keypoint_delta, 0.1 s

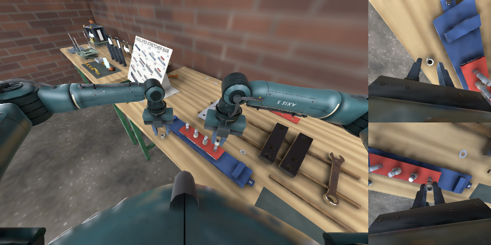R 121 362 259, 0 100 0, 96 0 -28, 17. L -98 421 349, 0 100 0, 100 0 5, 39. Base. Head 0 46. Camera 456, 0 72 70, 100 0 0

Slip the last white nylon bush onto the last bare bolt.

R500505500517500495483500505 L500516499500500503500501502 B500500500
